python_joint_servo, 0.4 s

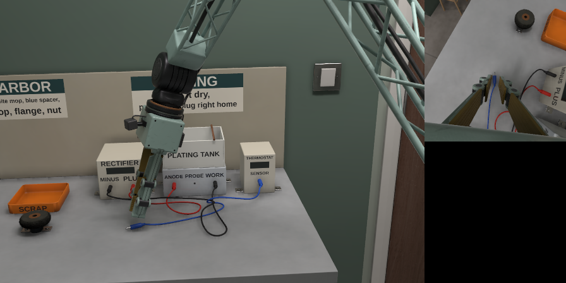R joints -13 33 108 30 34 -86, 760 269 60, 8 30 -95, 97 -25 0, 24. Torso joints 22. Base. Camera -244 693 584, 80 -51 -32, -55 -84 -2
arm.servo_j([-0.233, 0.578, 1.886, 0.522, 0.587, -1.509])
arm.gripper.move(0.024)
torso.move(0.022)
base.move(0.000, 0.000, 0.000)

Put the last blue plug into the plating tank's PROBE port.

arm.servo_j([-0.220, 0.620, 1.870, 0.561, 0.614, -1.680])
